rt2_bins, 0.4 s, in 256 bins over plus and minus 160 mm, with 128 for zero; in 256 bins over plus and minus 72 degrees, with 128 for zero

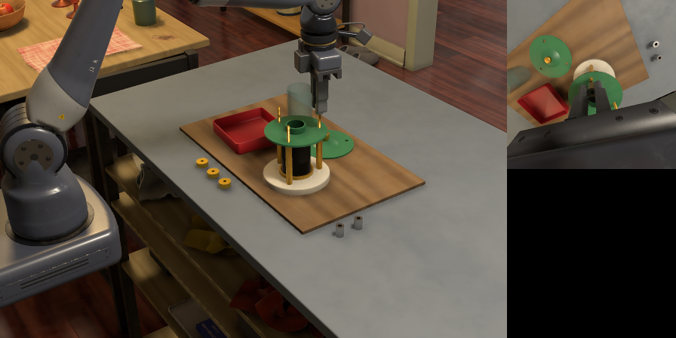R 578 -151 171, 0 0 -100, -27 -96 0, 14. Base. Camera -214 -1224 842, 44 73 -52, 85 -53 -4

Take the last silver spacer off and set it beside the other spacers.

0 128 99 134 128 128 123 255 128 128 128
